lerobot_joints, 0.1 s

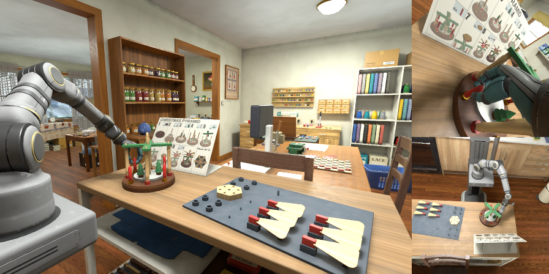R joints -54 47 -26 83 -28 41 89, 551 233 923, 5 -1 -100, 85 -52 4, 10, tips 12 28 105, 20 52 105, 5 50 105. Torso joints 578. Base. Camera -78 -561 1190, 84 53 -16, 53 -85 0
{"j1.pos": -53.6, "j2.pos": 46.9, "j3.pos": -25.6, "j4.pos": 82.5, "j5.pos": -27.7, "j6.pos": 41.0, "j7.pos": 89.2, "grip.pos": 12, "thumb_x.pos": 12.4, "thumb_y.pos": 28.5, "thumb_z.pos": 104.6, "index_x.pos": 20.2, "index_y.pos": 51.9, "index_z.pos": 104.9, "middle_x.pos": 5.1, "middle_y.pos": 50.3, "middle_z.pos": 104.9, "t1.pos": 578.3, "forward.pos": 0.0, "left.pos": 0.0, "turn_left.pos": 0.0}

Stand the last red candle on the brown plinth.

{"j1.pos": -53.6, "j2.pos": 47.0, "j3.pos": -25.6, "j4.pos": 82.5, "j5.pos": -27.7, "j6.pos": 41.0, "j7.pos": 89.2, "grip.pos": 20, "thumb_x.pos": 12.4, "thumb_y.pos": 23.9, "thumb_z.pos": 104.6, "index_x.pos": 20.2, "index_y.pos": 55.9, "index_z.pos": 104.9, "middle_x.pos": 5.1, "middle_y.pos": 54.8, "middle_z.pos": 104.9, "t1.pos": 578.2, "forward.pos": -0.1, "left.pos": 0.0, "turn_left.pos": 0.0}
